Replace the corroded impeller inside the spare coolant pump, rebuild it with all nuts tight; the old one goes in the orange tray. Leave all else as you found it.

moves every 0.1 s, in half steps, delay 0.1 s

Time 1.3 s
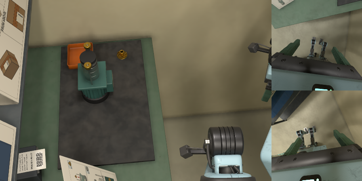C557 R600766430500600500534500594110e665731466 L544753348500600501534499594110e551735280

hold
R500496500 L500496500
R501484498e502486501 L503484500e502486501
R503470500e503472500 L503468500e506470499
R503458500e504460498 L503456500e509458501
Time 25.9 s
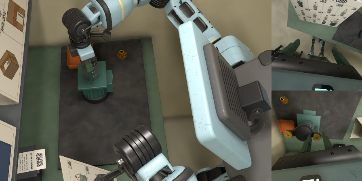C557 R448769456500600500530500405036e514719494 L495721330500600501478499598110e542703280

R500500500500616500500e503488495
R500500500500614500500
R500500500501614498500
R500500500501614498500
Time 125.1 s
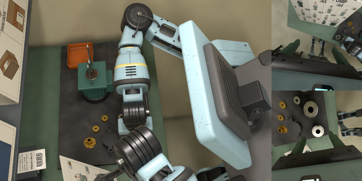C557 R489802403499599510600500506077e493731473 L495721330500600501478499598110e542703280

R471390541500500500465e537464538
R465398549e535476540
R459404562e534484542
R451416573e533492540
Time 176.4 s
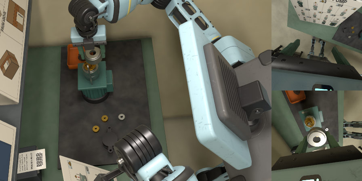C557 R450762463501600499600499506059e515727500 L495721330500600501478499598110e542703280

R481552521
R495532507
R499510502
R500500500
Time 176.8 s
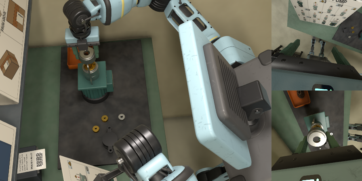C557 R447770467500600500600500506059e515729501 L495721330500600501478499598110e542703280

hold
hold
hold
R500524500e498516506
R501546498e499524509
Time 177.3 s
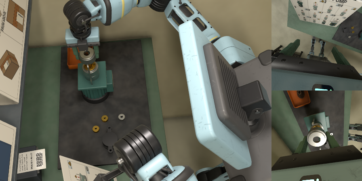C557 R447772467500600500600500506059e515730501 L495721330500600501478499598110e542703280

R501550498
R500538500
R500528500
R500522500
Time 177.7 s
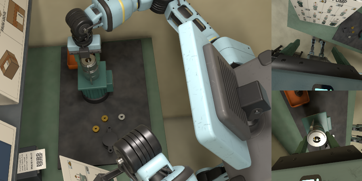C557 R447781467500600500600500506059e515733502 L495721330500600501478499598110e542703280

R500512500
hold
hold
R500502500500500500518
hold
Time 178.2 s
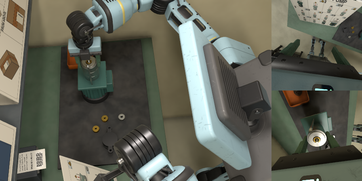C557 R447783467500600500600500506059e515734503 L495721330500600501478499598110e542703280

hold
hold
R500490500
R500472500
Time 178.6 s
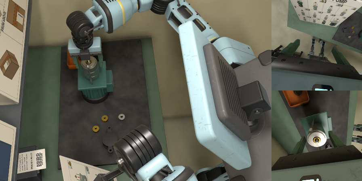C557 R447783467500600500600500506077e515734503 L495721330500600501478499598110e542703280

R501442498
R503414495
R514408483e498470486
R531420463
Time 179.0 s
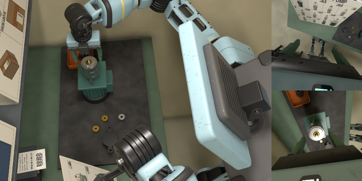C557 R447772467500600500600500506077e515730501 L495721330500600501478499598110e542703280

R548456443501500498460
R564496428500500500460
R569536424500500500466
R565568429
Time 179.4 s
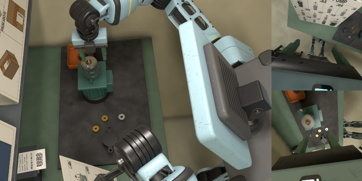C557 R457762456500600500600500506055e516726500 L495721330500600501478499598110e542703280

R553590439e494526508
R543604450e489530505
R536612459e488532504
R529616469
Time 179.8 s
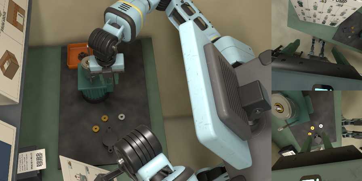C557 R469783441500600501600500506035e515732502 L495721330500600501478499598110e542703280

R522618479
R515620486
R509606491e482532494
R505580496e487532498
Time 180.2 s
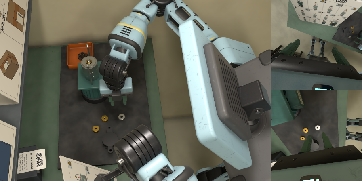C557 R473806437500600501600500506035e512736501 L495721330500600501478499598110e542703280

R503552500e493520500
R500522500
hold
hold
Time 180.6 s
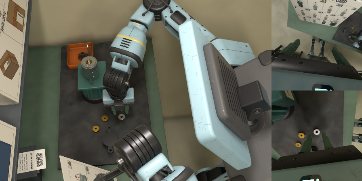C557 R474818436500600500600500506035e510741500 L495721330500600501478499598110e542703280

hold
hold
R500526500
R500552500
R502554501
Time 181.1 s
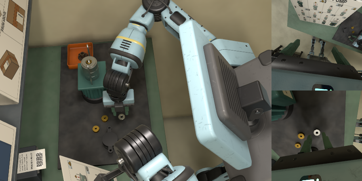C557 R474822436500600500600500506035e509741500 L495721330500600501478499598110e542703280

R500540500
R500522500
R500506500500500500480
hold
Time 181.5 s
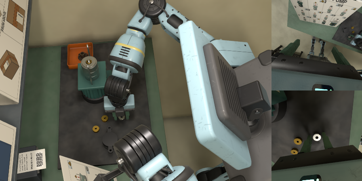C557 R474829436500600500600500506035e507744499 L495721330500600501478499598110e542703280

hold
hold
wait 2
R500486500
R500470500500496500500
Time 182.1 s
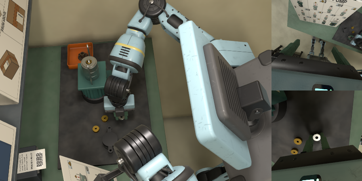C557 R474828436500600501600500506024e507743499 L495721330500600501478499598110e542703280

R500444500500482500500
R499422502500466500500e518484513
R495400504500450500500
R491388509500440500500
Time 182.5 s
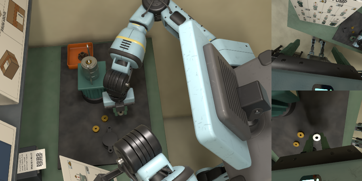C557 R474815436500600500597500524024e511739501 L495721330500600501478499598110e542703280

R488380514500436500500
R483380517501436498500
R475382524501436498500e512476501
R470386532500434500500
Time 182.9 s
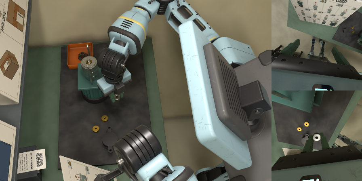C557 R471792439500600500579500561024e515734503 L495721330500600501478499598110e542703280

R460396545500434500500
R452406554500436500500
R439424565500436500500
R431448576502436501500
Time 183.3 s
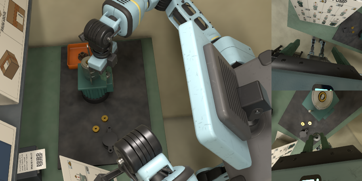C557 R463769448500600499541501591024e516729502 L495721330500600501478499598110e542703280

R430486578502438501500
R439524569502444501500e485520497
R459550547502454501500
R480556525502466501500
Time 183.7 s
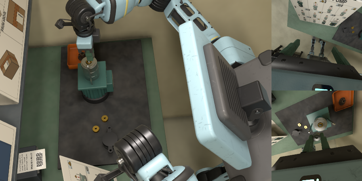C557 R450764464501600499497501600024e514730500 L495721330500600501478499598110e542703280

R491536509502482501500
R497512500500494500500
R500502500
hold
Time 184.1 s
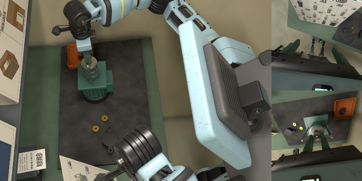C557 R447772467500600500480500598024e514733501 L495721330500600501478499598110e542703280

hold
R500508500500488500500
R500518500500478500500
R502522501
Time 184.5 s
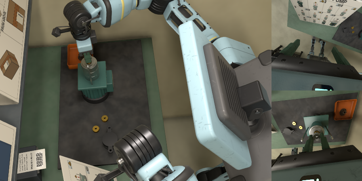C557 R447774467501600500472500596024e514733502 L495721330500600501478499598110e542703280

R502520501500496500500
R500512500
R500504500500500500500
hold
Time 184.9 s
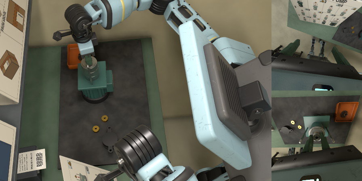C557 R447776467500600500471500596024e514734502 L495721330500600501478499598110e542703280

hold
R500504500500548500500
R502504501500598500500e500504503
R502504501500618500500
R502504501500618500500
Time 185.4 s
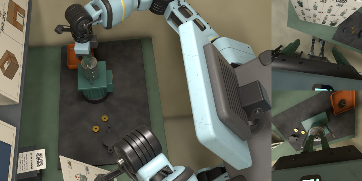C557 R447776467500600500526500597024e514734502 L495721330500600501478499598110e542703280

R500506500501622498500
R500506500501622498500
R502504501500620500500e502500501
R502504501500618500500
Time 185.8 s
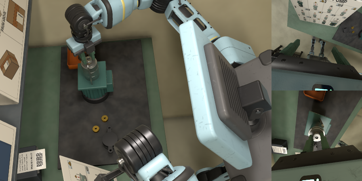C557 R447776467500600500591500541024e515732502 L495721330500600501478499598110e542703280

R502504501500620500500
R500504500501622498500
R500504500501622498500e497500498
R500504500500620500500
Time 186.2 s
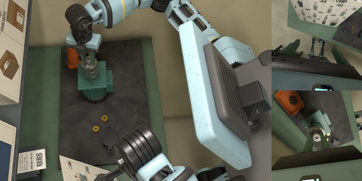C557 R447776467500600500593500464024e515731502 L496721330500600501478499598110e542703280

R500504500500620500500
R500504500501620498500
R500504500501620498500
R500504500500620500500e503494500
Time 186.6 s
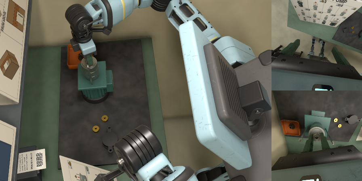C557 R447776467500600500532500405024e515730502 L495721330500600501478499598110e542703280

R500506500500620500500
R500506500501620498500e500496497
R500506500500620500500
R500506500500620500500
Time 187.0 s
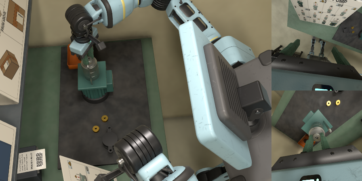C557 R447776467499600500438500422024e516728501 L495721330500600501478499598110e542703280

R500506500501620498500e500494497
R500506500501620498500
R500506500500622500500
R500506500500622500500
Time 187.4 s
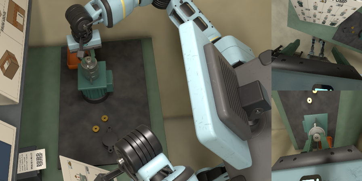C557 R447776467499600500400499499024e516726500 L496721330500600501478499598110e542703280

R500506500500620497500e501492496
R500504500500612497500
R500500500500572500500
R500494500
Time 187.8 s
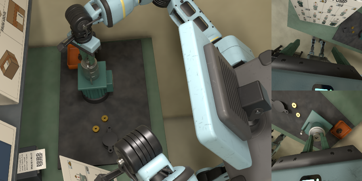C557 R447776467500600500424500565024e517724499 L495721330500600501478499598110e542703280

hold
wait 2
R500494500500502500514
R500494500500502500511
hold
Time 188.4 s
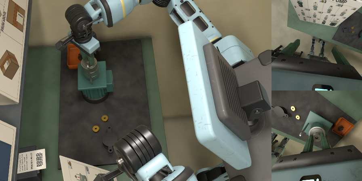C557 R447775467500600500427500569033e517723499 L495721330500600501478499598110e542703280

hold
R500502500501472498500
R500504500500426500500e497514505
R500504500498394499500
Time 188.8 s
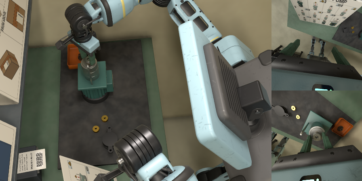C557 R447775467500600500422500563035e517723499 L495721330500600501478499598110e542703280

R502506501498384499500
R500502500500382500500
R500502500500382500500e498514506
R500500500500382500500
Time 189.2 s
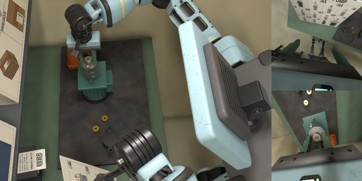C557 R447776467500600500403500474035e516726500 L495721330500600501478499598110e542703280

R502502501500382500500
R500500500499382502500e499512504
R500500500497382500500
R500500500500382500500
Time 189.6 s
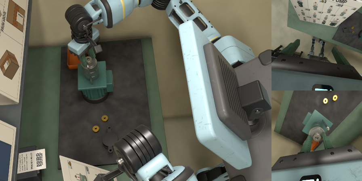C557 R447776467500600500450500414035e516728501 L495721330500600501478499598110e542703280

R500500500500382500500e496510502
R500500500500384500500
R500500500500384500500
R500500500500382500500
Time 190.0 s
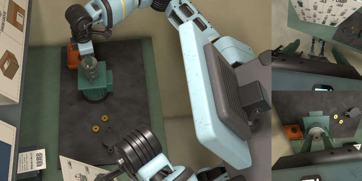C557 R447776467500600500535500406035e515730502 L495721330500600501478499598110e542703280

R500500500498382499500e498514503
R500500500498384499500
R500500500500382500500
R500500500499382502500
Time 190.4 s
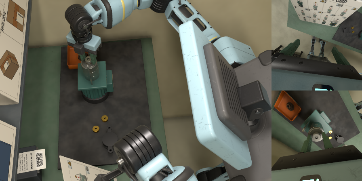C557 R447776467500600500595500467035e515732502 L495721330500600501478499598110e542703280

R500500500499382502500
R500500500500382500500e499508502
R500500500500382500500
R500502500498410499480
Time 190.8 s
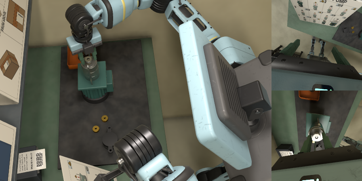C557 R447776467500600500578500562035e515733502 L495721330500600501478499598110e542703280

R500500500500456500500
R500500500500488500500
hold
R500498500501526498500
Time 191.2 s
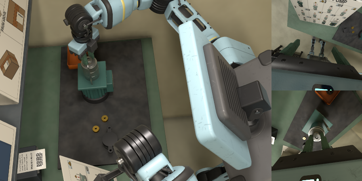C557 R447776467500600500556500583025e515733502 L495721330500600501478499598110e542703280

R500500500501574498500e498500499
R500500500500608500500
R500500500500618500500
R500500500500618500500e503494500
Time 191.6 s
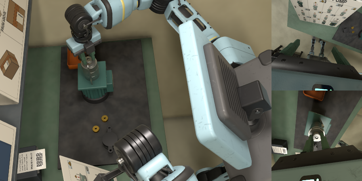C557 R447776467500600500587500549025e515733502 L495721330500600501478499598110e542703280

R500500500501618498500
R500500500501618498500e500494497
R500500500501618498500
R500500500501618498500e501496498
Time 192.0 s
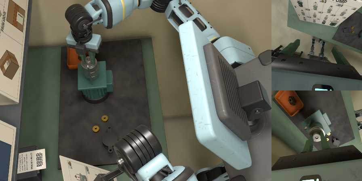C557 R447776467500600500593500463025e515731502 L495721330500600501478499598110e542703280

R500500500501620498500
R500500500501618498500
R500500500500616500500e501492498
R500500500500618500500
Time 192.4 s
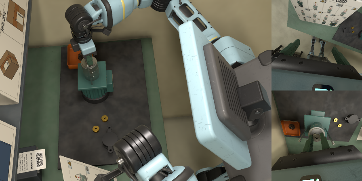C557 R447776467500600500531500405025e515730501 L495721330500600501478499598110e542703280

R500500500501618498500e500494497
R500500500501618498500
R500500500501620498500
R500500500503620500500e502492497
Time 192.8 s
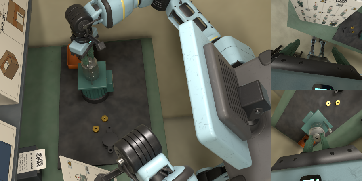C557 R447776467500600500446500416025e516728501 L495721330500600501478499598110e542703280

R500500500503618500500
R500500500501618498500
R500500500501616498500e501490496
R500500500501618498500
